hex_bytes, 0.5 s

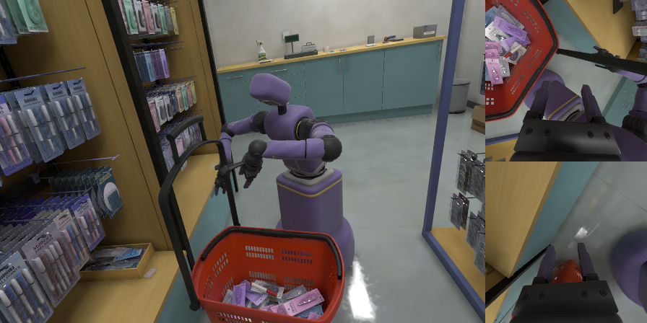R -232 709 1277, -34 93 15, 82 22 53, 36. L -67 461 909, -38 80 47, -22 -57 79, 50. Camera 1169, -6 39 92, 99 15 0

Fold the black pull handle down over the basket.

8008008008008008007A3B0FAB13B954BA4255143C
